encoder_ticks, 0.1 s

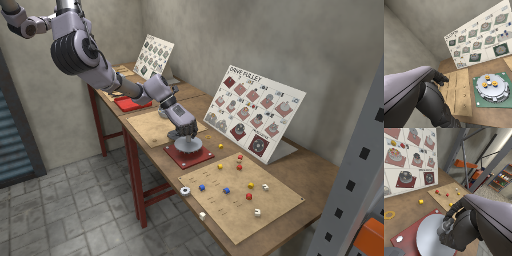R joints -35 25 90 -19 -63 127, 172 -539 84, 14 -4 -99, -18 -98 1, 13, tips 14 27 124, 22 65 126, 5 45 63, -12 43 56, -28 40 51. L joints 21 21 80 23 -65 -4, 593 425 260, 0 0 -100, -100 0 0, 96, tips 15 12 123, 26 -105 124, 5 -106 125, -16 -106 122, -40 -102 103. Torso joints 742. Base. Camera -552 -935 594, 77 40 -50, 46 -89 0
1647,2335,3077,1831,1329,3488,13,14,27,124,22,65,126,5,45,63,-12,43,56,-28,40,51,2290,2289,2960,2305,1307,2003,96,15,12,123,26,-105,124,5,-106,125,-16,-106,122,-40,-102,103,742,0,0,2048

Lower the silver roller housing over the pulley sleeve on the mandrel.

1647,2336,3077,1831,1329,3488,19,15,22,124,23,70,126,5,43,71,-12,42,61,-27,38,57,2290,2289,2960,2304,1307,2004,96,15,12,123,26,-105,124,5,-106,125,-16,-106,122,-40,-102,103,742,0,0,2048
